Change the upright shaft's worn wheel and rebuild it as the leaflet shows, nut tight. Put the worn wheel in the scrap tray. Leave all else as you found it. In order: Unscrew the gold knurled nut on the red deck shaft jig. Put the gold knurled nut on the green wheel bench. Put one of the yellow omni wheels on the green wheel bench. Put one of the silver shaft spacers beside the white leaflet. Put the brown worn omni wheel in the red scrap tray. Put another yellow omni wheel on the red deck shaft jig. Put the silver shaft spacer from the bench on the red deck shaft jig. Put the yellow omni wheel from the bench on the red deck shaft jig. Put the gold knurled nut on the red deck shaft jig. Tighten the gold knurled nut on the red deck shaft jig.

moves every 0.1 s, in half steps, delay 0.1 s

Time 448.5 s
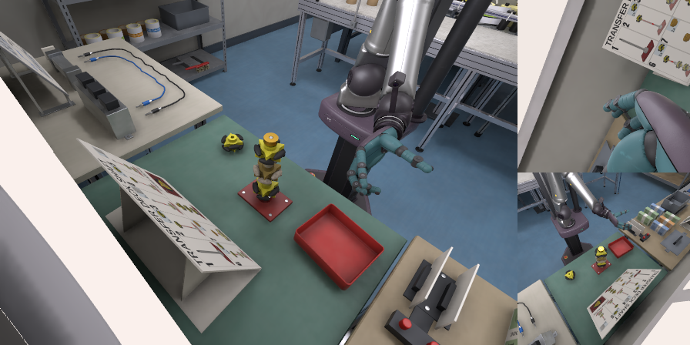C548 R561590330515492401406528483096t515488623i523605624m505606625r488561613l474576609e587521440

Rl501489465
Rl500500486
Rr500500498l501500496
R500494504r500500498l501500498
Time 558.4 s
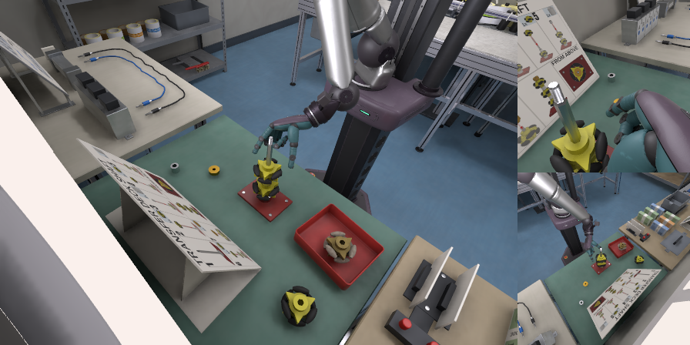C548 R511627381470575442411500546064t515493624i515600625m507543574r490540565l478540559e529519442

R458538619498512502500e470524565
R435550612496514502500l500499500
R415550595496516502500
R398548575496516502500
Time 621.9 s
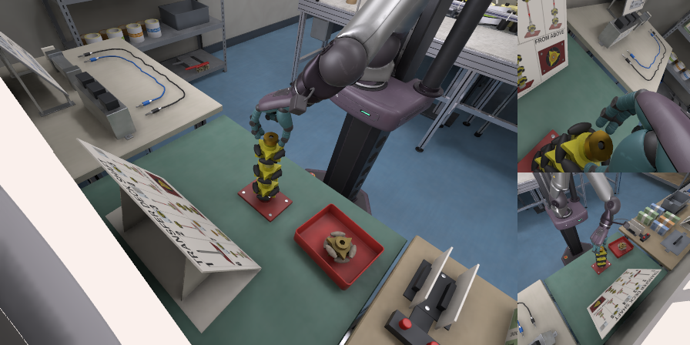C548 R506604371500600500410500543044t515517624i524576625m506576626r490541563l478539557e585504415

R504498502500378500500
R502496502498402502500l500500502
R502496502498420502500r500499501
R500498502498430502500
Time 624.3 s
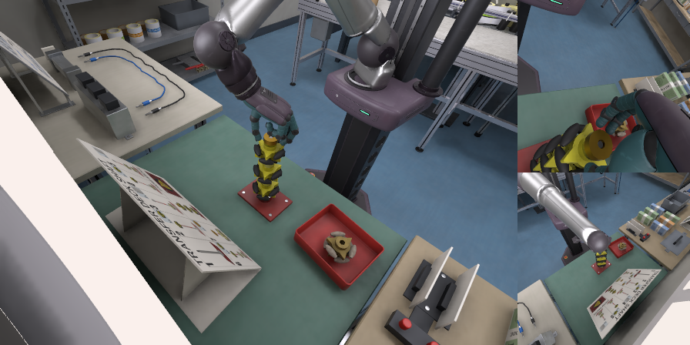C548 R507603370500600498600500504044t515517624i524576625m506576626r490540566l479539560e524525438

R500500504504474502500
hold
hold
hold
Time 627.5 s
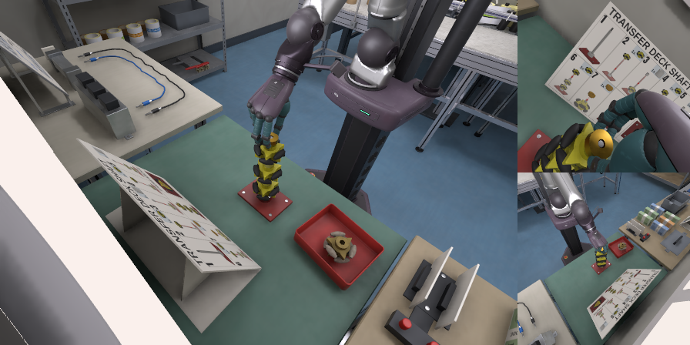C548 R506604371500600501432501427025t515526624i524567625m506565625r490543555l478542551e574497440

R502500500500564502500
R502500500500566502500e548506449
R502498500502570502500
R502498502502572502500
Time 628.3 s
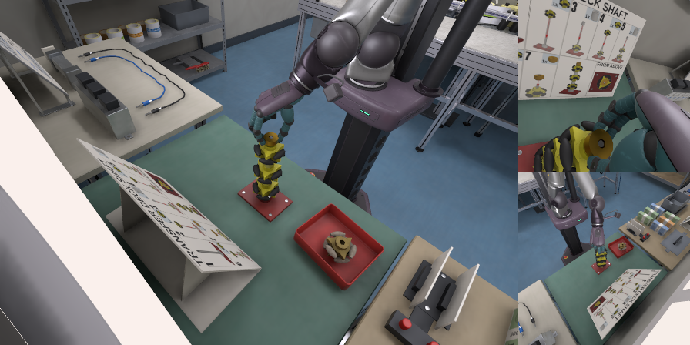C548 R506604371501600500400501497025t515525624i524567625m505565625r490543555l478542551e585500425

R502498500502642502500
R502498500500644502500
R500498502500644500500
R500498500500644500500
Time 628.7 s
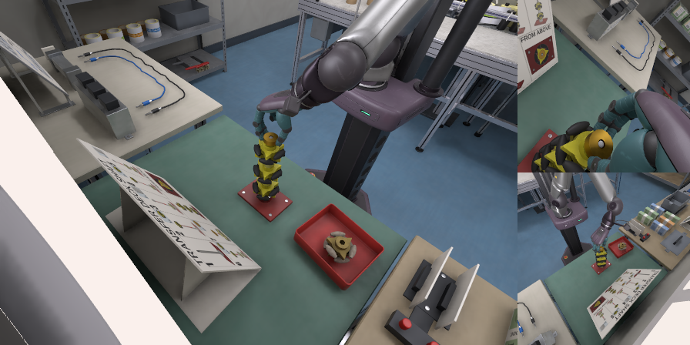C548 R507604371500600500428500569025t514525624i524567625m506565625r490543555l478542551e586510406

R500498500500644500500
R500498500500640500500
R500498502500606498500t507533487i497483494
R500498502500562498500
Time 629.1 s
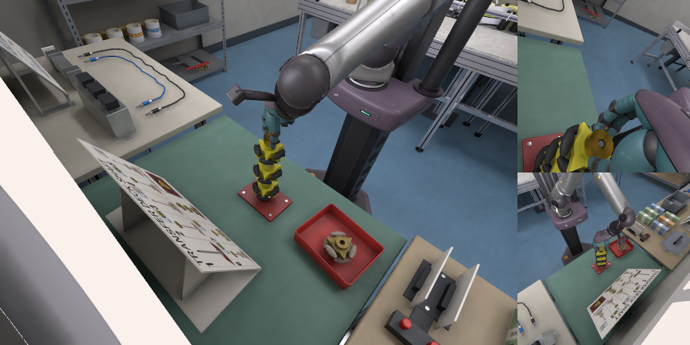C548 R507604371499600500500500600025t514526624i524567625m506565626r490543555l478542551e577522391

hold
hold
hold
hold
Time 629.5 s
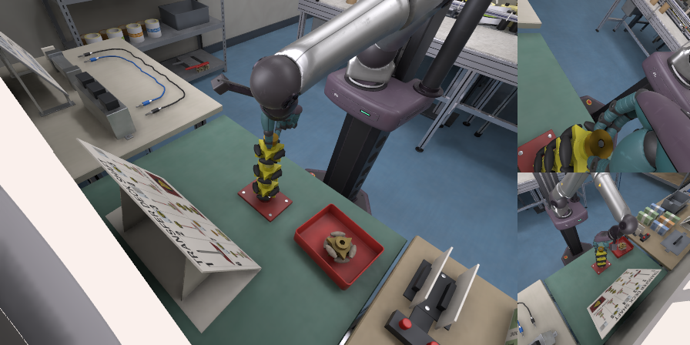C548 R507604371499600501527500596025t515526624i523567625m506565625r490543555l478542551e573526389

Rt504520494i499489497m500491496
Rt501504500i500498500m500498500
R498498504500498500500t500498500i500502500m500502500
R498498502500488500500t500497500i499504500m500504500
R498500502500452500500t500493499i499508499m500508499r500499501l500499501
R500500502500408500500t500491500i500509500m500511499r500499502
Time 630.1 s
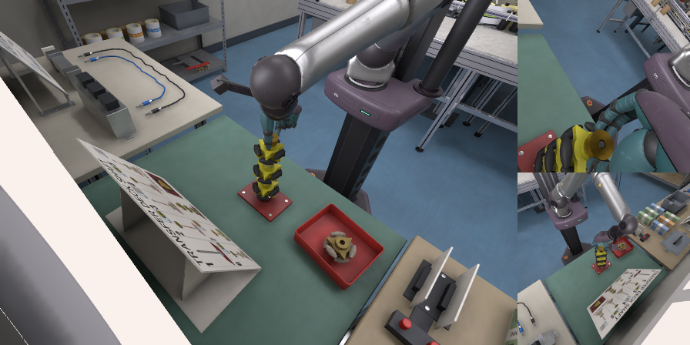C548 R506604371500600501520500598035t515521624i523572625m506571626r490543556l478541551e573525389

R502498502500376498500t500495500i500505500m501509499r500498506l501498505
R504498504502360500500m501503500r500499504l501499504
R502498502502356500500t500501500i500499500m500499500r500499507e555420590
R502498502502354500500l501499503
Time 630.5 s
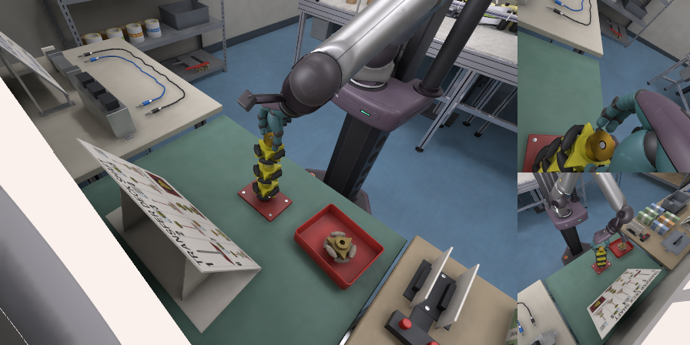C548 R506604371500600500450500587046t515516624i523577625m506578625r490541562l478540555e584514399

R502498500500354500500m500499500r500499504
R502498500500354500500t500501500l500499502
R504500500500354500500r500500501l500500502
R504500500500358500500
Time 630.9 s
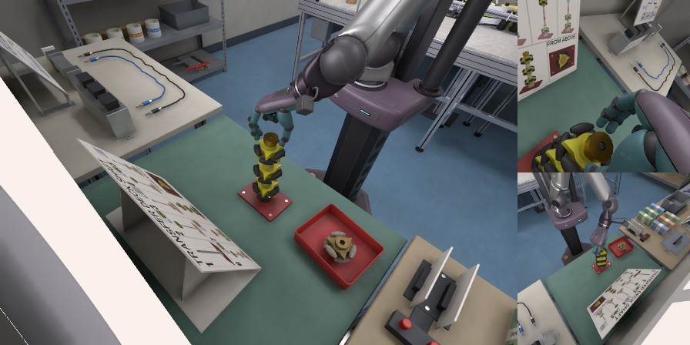C548 R506604371500600501406500533045t515517624i523576625m506577625r490540565l479538558e587505413

R504498502500378500500
R504498502498402500500
R502496502498422500500
R502498502498432500500
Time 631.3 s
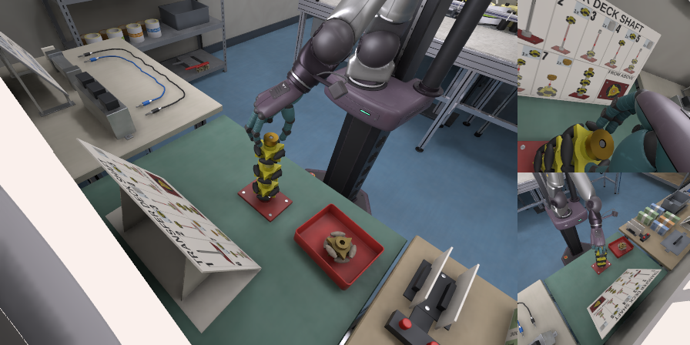C548 R507605371501600501407501463044t515517624i523576625m506577625r490540566l479539559e581498431

R500496502498436502500
R500498504498438502500
R498496504498438500500e453500547
R498496504500440500500
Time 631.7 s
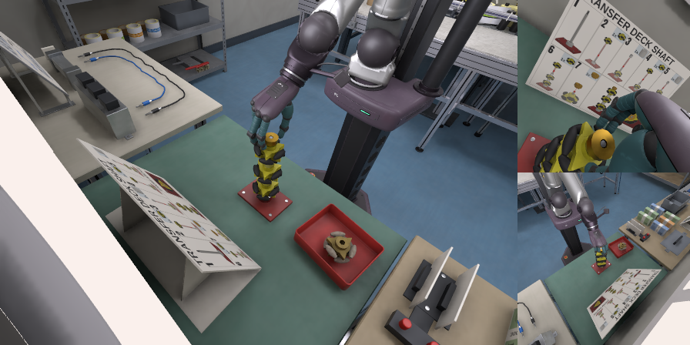C548 R507605371500600501423501436044t515517624i523576625m506577625r490540566l479539559e576497438

R500496502500438500500e451504537
R502498500500430500500
R500498500498418500500
R500496500496408500500e421522538
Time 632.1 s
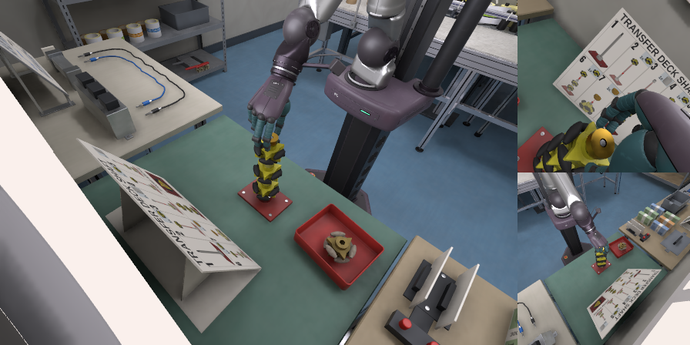C548 R507604371500600502456502410044t515517624i523576625m506577625r490540566l479539559e565498446

R500496502496392498500
R500496502498376498500
R500498502498364498500
R500500504500358498500
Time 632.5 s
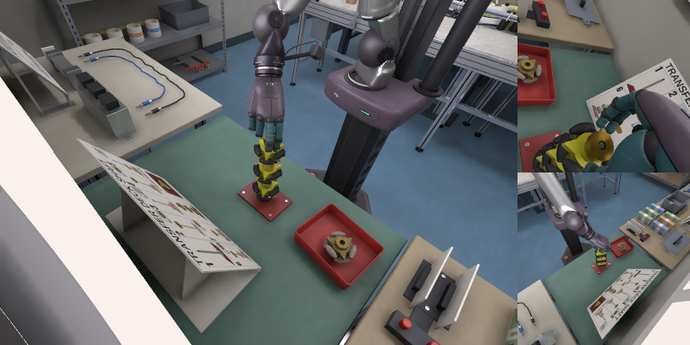C548 R507604370499600501510501401044t515517624i523576625m506577625r490540566l479539559e554502449

R500502504500356498500
R502502506502354498500
R502502506502354498500
R500502506502358500500
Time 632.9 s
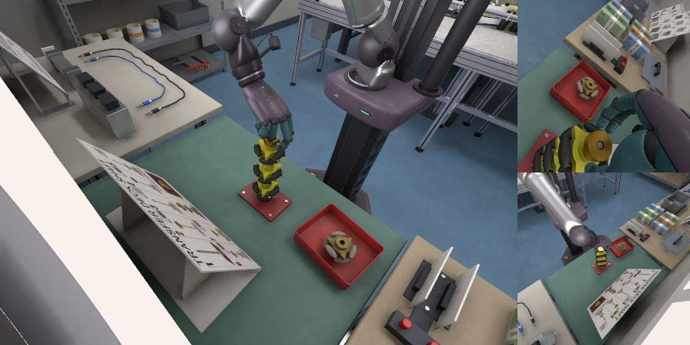C548 R507604370500600499585500447044t515517624i523576625m506577625r490540566l479539559e531516445

R500502504502392500500
R500502504504436500500
hold
hold
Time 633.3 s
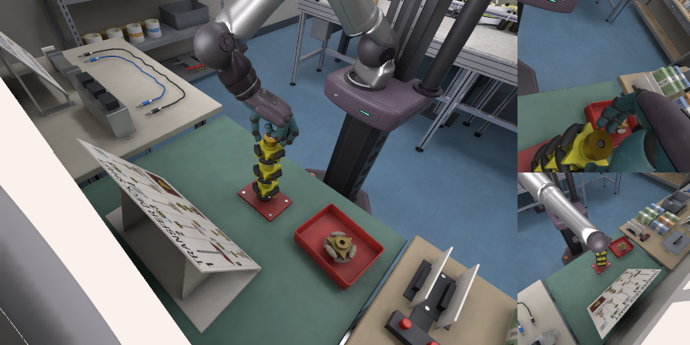C548 R507604370500600499600500491044t515517624i523576625m506577625r490540566l479539559e526523438

hold
hold
R500500502500502500500t500505500i500495500m500496500
R502500502500504500500
Ri500495500m500496500
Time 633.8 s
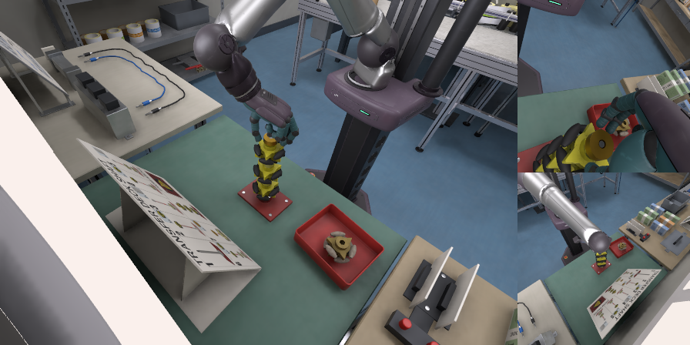C548 R507604370500600500600500493042t515518624i523575625m506576625r490540566l479539559e525524437

R502498502500504500500t500504500i500495500m500496500
R500498502500504500500i500495500m500496500
R500498502500504500500t500503500i500495500m500496500
R500498502500504500500t500499500i501500500m500496500
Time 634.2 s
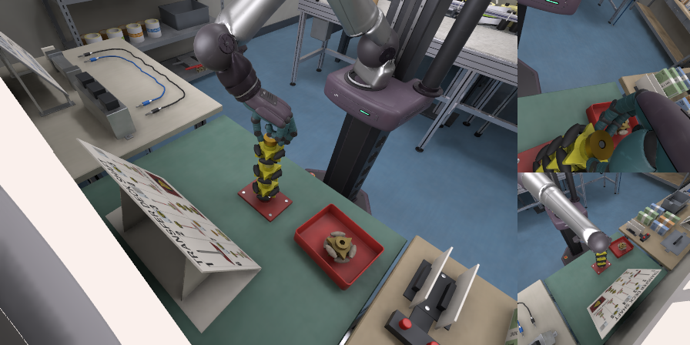C548 R507604370500600501600500490032t515523624i523569626m506570625r490540566l479539559e525523438

R500498502500504500500t500501500i500498500m500500501
R500500502500504500500t501514497i499492498m500495498r500500499l500501499
R500500502500504500500t503527492i498485496m499488495r500500497l501500497
Rl501500497
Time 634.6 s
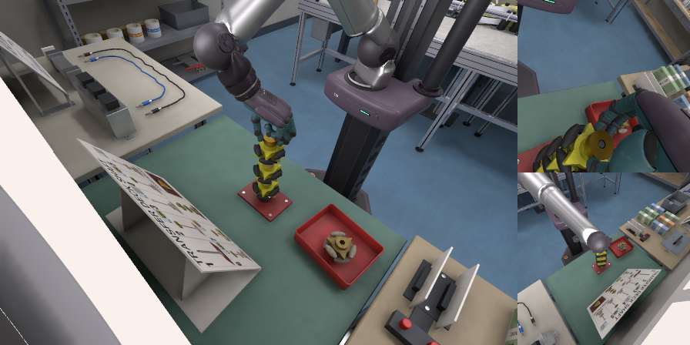C548 R507604371500600501599500488029t515524624i524568626m506569626r490540566l479539559e525523438

R502498502500510500500t503525492i498485495m500487495r500500497l501501497
R502498502500548502500i498485496r500500497l501500497
R502498502500590502500r500500497l500500498
R500498502500624502500i497486496m499488496r500500497l500500498
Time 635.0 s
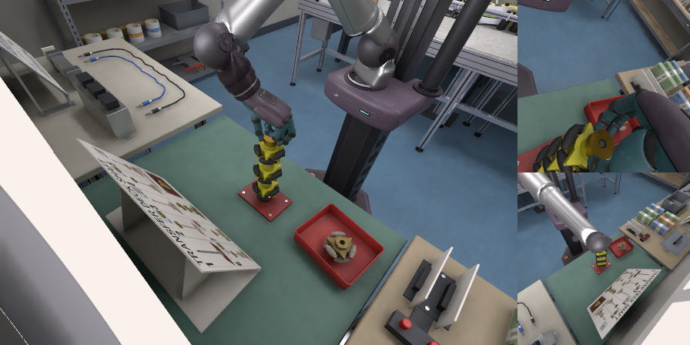C548 R507604370500600501598500481027t515526624i525567625m507568625r490540562l479540555e526522439

R500498502498636500500t503527491m499487495r500500497l500501498
R500498502498642500500t503530489i497484495m499486495l500501498
R500498502498642502500t504534487i497482494m499484494r500501498
R500498502500644502500t504535486i497481494l500501499
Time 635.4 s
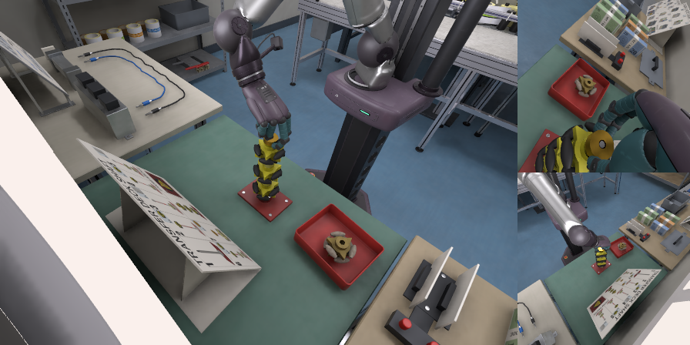C548 R507604370500600501561501421027t515525624i524567626m506567625r490540558l479540552e537511449

R498498502500640502500l500501499
R498498504500624502500r499501499
R498500504500608502500
R500500504500594504500t503532488i498483494m500485494r500501499l500501499
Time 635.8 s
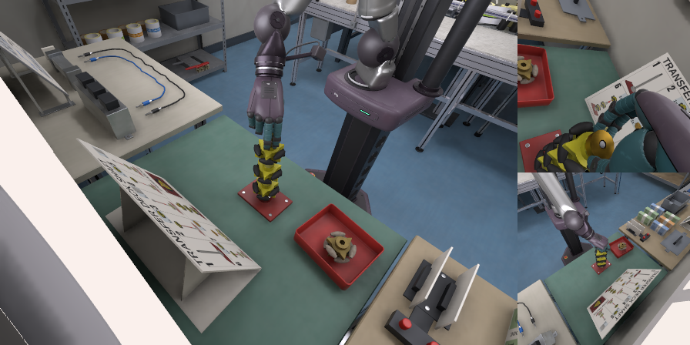C548 R507604370501600501487502401026t515526624i524567626m505567625r490541557l478541551e556501449

R500500504500582504500t502525492i498486496m500489496r500501499
R500500504500572502500t502527490i498485495m500488495
R500500504498564502500t503531488i497483494m500486494r500501499
R500500504500562500500t503534486i497481493m500484493e553496456
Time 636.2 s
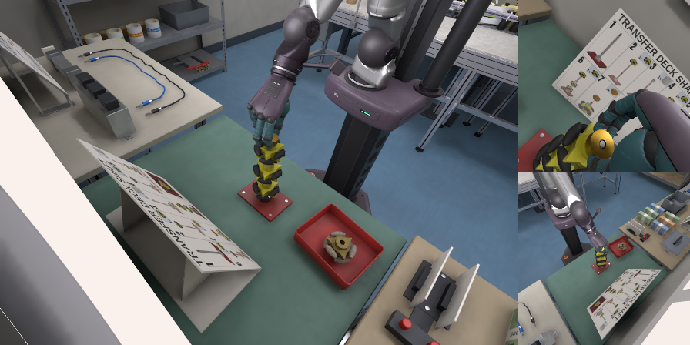C548 R507604370500600501438501422026t515526624i524567626m505568625r490542556l478542550e572497441

R500500504500562500500t502531488i497482494m500485494
R500500504500564500500t503534486i497481493m500483493e543502455
R500498504500568502500
R498498504500570502500
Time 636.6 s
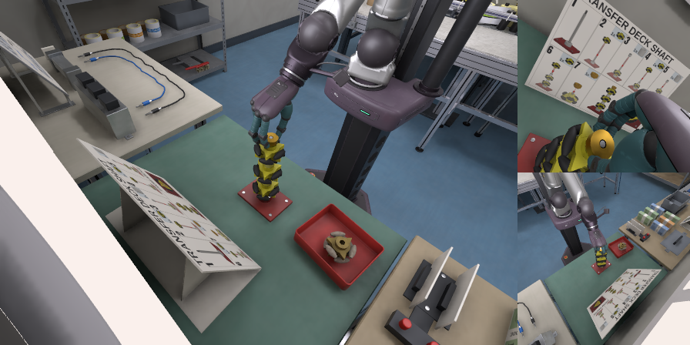C548 R507604370501600500415501447026t515526624i524567625m506568625r490543556l478542550e579498434

R498498504500574502500
R498498504500592502500
R498498504502614502500t503531488i497483494m500485494
R500498506502632502500t502525492i498486496m500489496
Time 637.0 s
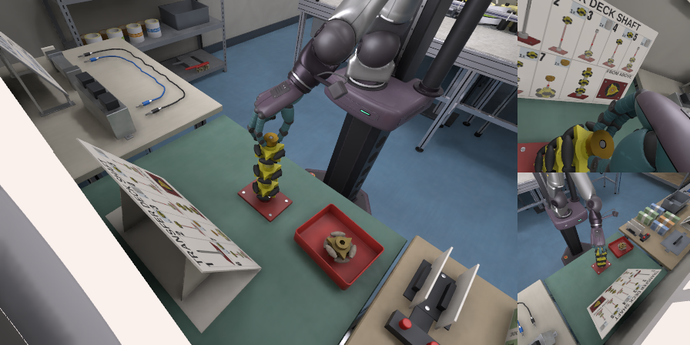C548 R507604370501600500402501482026t515526624i524566625m506568625r490543556l478542550e584499427

R500498506500638502500t502528490i498485495m500487495
R502498506500632502500t503532488i497483495m499486495
R502498504500620500500t504535486i497482494m499484494
R502498504500602500500
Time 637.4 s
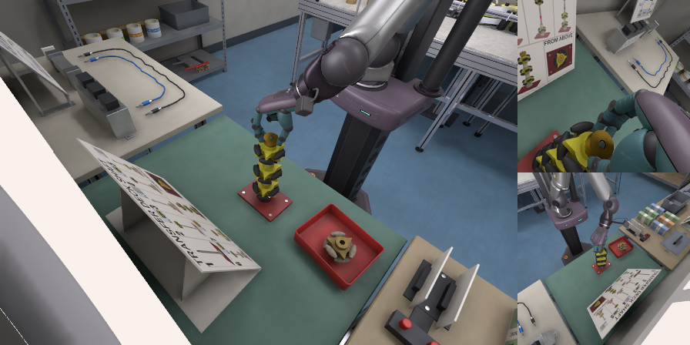C548 R506604371500600500415500553026t514525624i525566625m506568625r490543556l478542550e588507410

R502500504500586498500m500483493
R502498506500570498500t508535486i496482493
R502498504500560498500
R500498504500550498500t512534486
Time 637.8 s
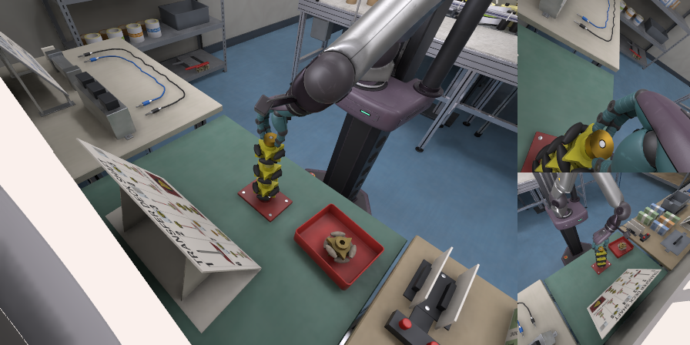C548 R507604371499600501457499590024t508527623i525565625m507566625r490543556l478542550e583516397

R500498504498542498500
R500498504498534500500t515534486
R502498504498526500500
Rt517535486i496483494
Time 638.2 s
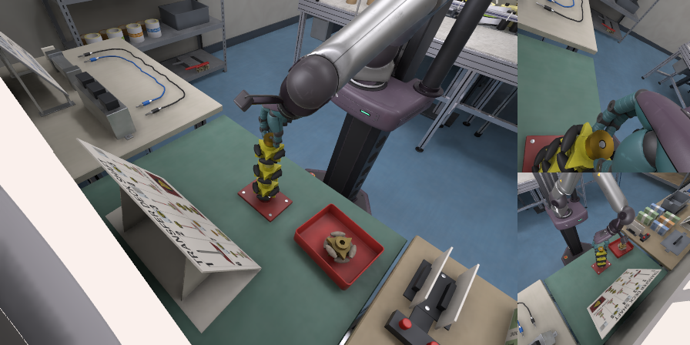C548 R507604371499600501479499598023t507527623i525565625m508566625r490543556l478542550e581520393

R500498504500510498500
Rt518535486
hold
Rt519535485i495482494
